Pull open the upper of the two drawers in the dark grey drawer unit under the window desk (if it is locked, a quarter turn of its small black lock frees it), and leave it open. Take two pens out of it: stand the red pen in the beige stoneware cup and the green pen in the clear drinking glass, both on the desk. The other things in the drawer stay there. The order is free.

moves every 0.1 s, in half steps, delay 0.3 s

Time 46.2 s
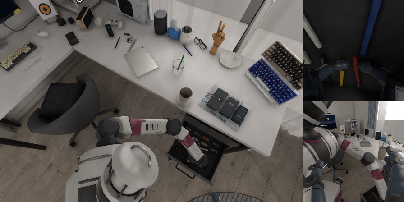C566 R530653218454507589589499546126t500425645i523574647m500574647r477574647e510647102 L557813275488596526444515418018t500519629i523398629m500483630r477398629e516710303

hold
hold
hold
hold
Lt500496500m500505500
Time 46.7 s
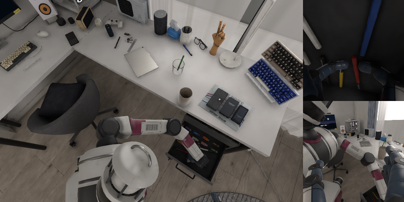C566 R530653218454507589589499546126t500425645i523574647m500574647r477574647e510647102 L557813275488596526444515418018t500519629i523398629m500483631r477398629e516710303

Lt500495500
Lm500505500
Lt500496500m500506500
Lt500497500m500505500
Lt500497500m500506500
Lt500496500m500503500
Lt500499499m500503498
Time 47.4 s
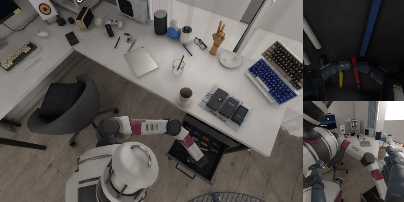C566 R530653218454507589589499546126t500425645i523574647m500574647r477574647e510647102 L557813275488596526444515418007t500514629i523398629m500489631r477398629e516710303

Lt500498497i500504503m500506495r500504504
Lt500496496i500506505m500509494r500506505
Li500506505r500506505
Lt500495497i500506505r500506505
Li500506505r500506505
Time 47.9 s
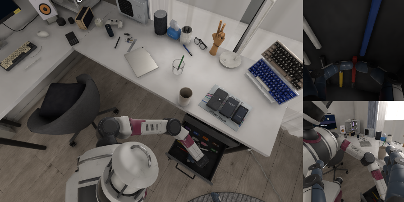C566 R530653218454507589589499546126t500425645i523574647m500574647r477574647e510647102 L557813275488596526444515418004t500513629i523400631m500492630r477399631e516710303

Li500507505r500507505
Li500507505
hold
L500496500i500505503r500504503
L500488500i500503502r500505503
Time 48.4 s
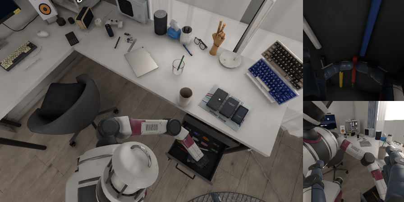C566 R530653218454507589589499546126t500425645i523574647m500574647r477574647e510647102 L557813275488596526444515418004t500513629i523409638m500492630r477409638e516710303

L500480500
L500472500i500502501m500508496r500501500
L499458502i500501500r500501500
L499442502r500502501
L500424500498500499500i500501500r500504502
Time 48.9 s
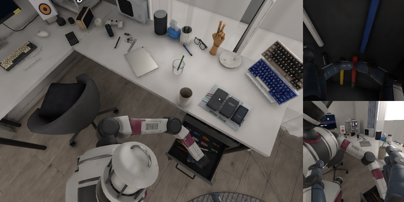C566 R530653218454507589589499546126t500425645i523574647m500574647r477574647e510647102 L556810275488596526444515418004t500513629i523414642m500492630r477415642e516709305

L500410500498498496500i500503502r500504502
L498400503495498490500i500504502
L494394506491496485500
L492390509489496484500r500502501
L491390511487496483500i500502501m500507496r500502501e479440574
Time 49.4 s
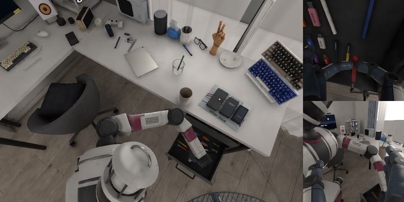C566 R530653218454507589589499546126t500425645i523574647m500574647r477574647e510647102 L556791275491597524445516418003t500513629i523416643m500492630r477418644e519698314

L490390515487496483500e473444573
L492390521489496484500e468444570
L491392525489496484500
L491394530489494484500
L492394532489496484500
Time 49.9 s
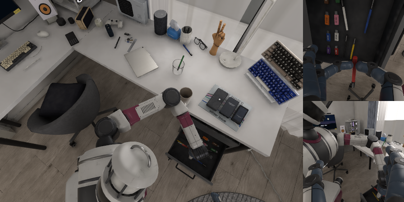C566 R530653218454507589589499546126t500425645i523574647m500574647r477574647e510647102 L555763278507599514451516415003t500513629i523420645m500492630r477421645e515681334

L492396535489496484500
L493398541489496484500
L494398543489496484500e436466557
L495400546489496484500
L495402549490496482500
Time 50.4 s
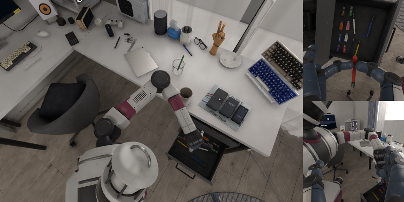C566 R530653218454507589589499546126t500425645i523574647m500574647r477574647e510647102 L553735286523597505456515411003t500513629i523421645m500492630r477421645e504666351

L496404552490496482500
L498404556490496482500
L499406558488496481500
L497408562488496481500
L496412566489496479500
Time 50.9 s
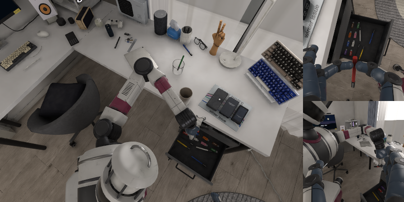C566 R530653218454507589589499546126t500425645i523574647m500574647r477574647e510647102 L551709298539592497462513408003t500513629i523421645m500492630r477421645e485658364

L500414568488496478500
L499418573488496478500
L500420575489496476500
L497426581488494474500
L495432587485494472500
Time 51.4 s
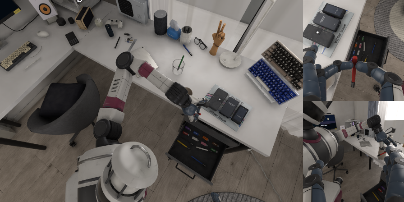C566 R530653218454507589589499546126t500425645i523574647m500574647r477574647e510647102 L551685315556582489467509406003t500513629i523421645m500492630r477421645e463655373

L491446593484494469500
L488464599483494466500
L487486589482494468500
L487504570485496474500
L490512543490496482500
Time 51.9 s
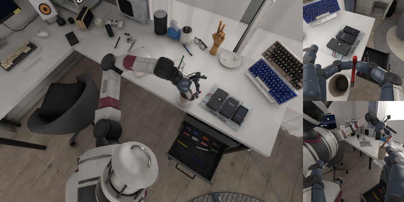C566 R530653218454507589589499546126t500425645i523574647m500574647r477574647e510647102 L550667337575564483473505404003t500513629i523421645m500492630r477421645e442660376

L495508520
hold
hold
hold
hold
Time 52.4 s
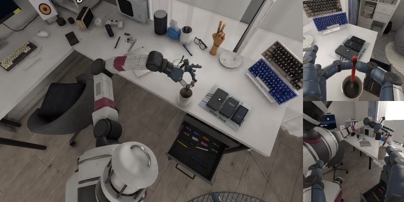C566 R530653218454507589589499546126t500425645i523574647m500574647r477574647e510647102 L548667350585548480477500403003t500513629i523421645m500492630r477421645e425667375

L500512500500500493500
L498526499499500487500
L494546501499500490500
L493560500499502494500
L492568502
L492568502
L492568502e483498494
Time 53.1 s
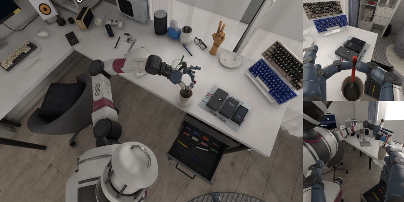C566 R530653218454507589589499546126t500425645i523574647m500574647r477574647e510647102 L548672350588543480477501403003t500513629i523421645m500492630r477421645e421669374

L492564502
L493552503
L494538501
L497530501
L497524501m500506498r500501500
